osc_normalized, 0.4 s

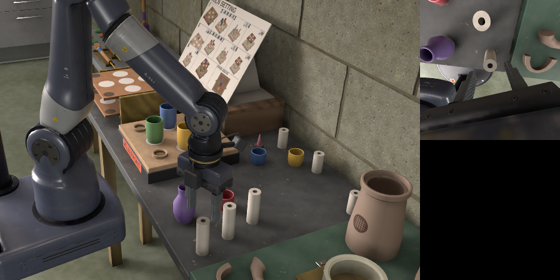R 273 -244 119, 0 1 -100, 30 -96 -1, 55. Base. Camera -188 -949 760, 48 72 -49, 84 -54 3

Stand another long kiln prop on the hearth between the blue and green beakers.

[0.002, -0.002, -0.009, 0.000, 0.000, 0.000, 0.00, 0.000, 0.000, 0.000]
